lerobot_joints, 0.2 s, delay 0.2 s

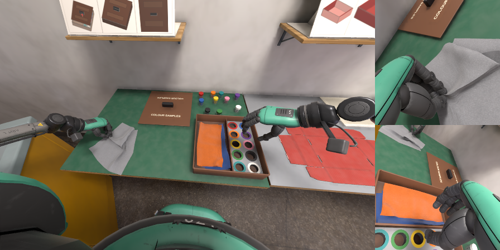R joints 85 83 -91 125 111 -41 -40, 396 -178 196, 7 17 -98, 38 91 18, 40, tips 15 20 125, 21 74 125, 4 75 126, -12 75 122, -28 77 109. L joints 9 87 -37 89 -54 27 121, 425 474 24, 2 -1 -100, -88 47 -2, 0, tips 15 -36 123, 22 -49 125, 4 -46 125, -13 -47 122, -28 -49 109. Torso joints 273. Base. Head 8 46. Camera 120 11 560, 62 10 -78, 14 -99 -1
{"right_j1.pos": 85.2, "right_j2.pos": 83.5, "right_j3.pos": -90.9, "right_j4.pos": 125.4, "right_j5.pos": 111.1, "right_j6.pos": -40.9, "right_j7.pos": -39.9, "right_grip.pos": 41, "right_thumb_x.pos": 14.6, "right_thumb_y.pos": 19.9, "right_thumb_z.pos": 124.5, "right_index_x.pos": 20.8, "right_index_y.pos": 74.4, "right_index_z.pos": 125.4, "right_middle_x.pos": 3.7, "right_middle_y.pos": 74.6, "right_middle_z.pos": 125.5, "right_ring_x.pos": -12.4, "right_ring_y.pos": 75.1, "right_ring_z.pos": 122.1, "right_little_x.pos": -27.8, "right_little_y.pos": 76.7, "right_little_z.pos": 109.4, "left_j1.pos": 8.8, "left_j2.pos": 86.7, "left_j3.pos": -36.8, "left_j4.pos": 88.5, "left_j5.pos": -53.7, "left_j6.pos": 26.7, "left_j7.pos": 121.4, "left_grip.pos": 0, "left_thumb_x.pos": 15.0, "left_thumb_y.pos": -35.8, "left_thumb_z.pos": 123.4, "left_index_x.pos": 22.0, "left_index_y.pos": -48.7, "left_index_z.pos": 125.0, "left_middle_x.pos": 4.2, "left_middle_y.pos": -45.8, "left_middle_z.pos": 125.4, "left_ring_x.pos": -12.5, "left_ring_y.pos": -46.8, "left_ring_z.pos": 121.8, "left_little_x.pos": -27.6, "left_little_y.pos": -49.3, "left_little_z.pos": 109.3, "t1.pos": 272.5, "forward.pos": 0.0, "left.pos": 0.0, "turn_left.pos": 0.0, "pan.pos": 8.0, "tilt.pos": 46.0}

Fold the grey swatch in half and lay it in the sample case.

{"right_j1.pos": 85.2, "right_j2.pos": 83.5, "right_j3.pos": -90.9, "right_j4.pos": 125.4, "right_j5.pos": 111.1, "right_j6.pos": -40.8, "right_j7.pos": -39.9, "right_grip.pos": 41, "right_thumb_x.pos": 14.8, "right_thumb_y.pos": 19.9, "right_thumb_z.pos": 124.6, "right_index_x.pos": 20.8, "right_index_y.pos": 73.8, "right_index_z.pos": 125.4, "right_middle_x.pos": 3.7, "right_middle_y.pos": 74.0, "right_middle_z.pos": 125.5, "right_ring_x.pos": -12.3, "right_ring_y.pos": 75.2, "right_ring_z.pos": 122.1, "right_little_x.pos": -27.7, "right_little_y.pos": 76.5, "right_little_z.pos": 109.4, "left_j1.pos": 8.6, "left_j2.pos": 90.4, "left_j3.pos": -36.6, "left_j4.pos": 91.2, "left_j5.pos": -51.3, "left_j6.pos": 26.6, "left_j7.pos": 122.1, "left_grip.pos": 0, "left_thumb_x.pos": 17.2, "left_thumb_y.pos": -52.3, "left_thumb_z.pos": 117.7, "left_index_x.pos": 19.7, "left_index_y.pos": -37.0, "left_index_z.pos": 119.7, "left_middle_x.pos": 4.7, "left_middle_y.pos": -41.0, "left_middle_z.pos": 122.7, "left_ring_x.pos": -12.5, "left_ring_y.pos": -47.0, "left_ring_z.pos": 121.7, "left_little_x.pos": -27.5, "left_little_y.pos": -49.5, "left_little_z.pos": 109.3, "t1.pos": 272.6, "forward.pos": 0.1, "left.pos": 0.0, "turn_left.pos": 0.0, "pan.pos": 8.1, "tilt.pos": 46.0}
